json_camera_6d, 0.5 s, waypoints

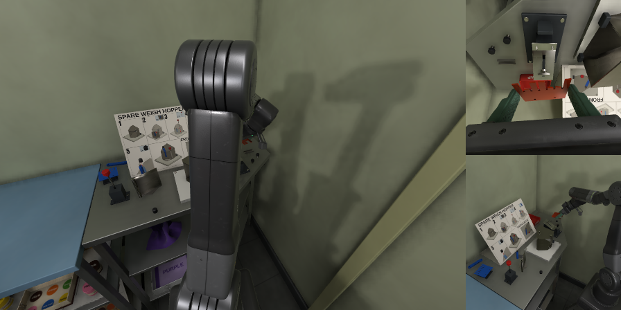R 38 -68 810, -31 32 90, -86 30 -40, 77. Base. Camera 601, 0 -81 -59
{"arm": {"position": [0.038, -0.068, 0.810], "rotation": [0.400, 0.898, -0.184, -0.864, 0.302, -0.403], "gripper": 0.077}, "base": [0.000, 0.000, 0.000]}

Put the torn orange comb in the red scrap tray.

{"arm": {"position": [0.019, -0.157, 0.869], "rotation": [0.513, 0.844, -0.157, -0.775, 0.377, -0.508], "gripper": 0.073}, "base": [0.000, 0.000, 0.000]}
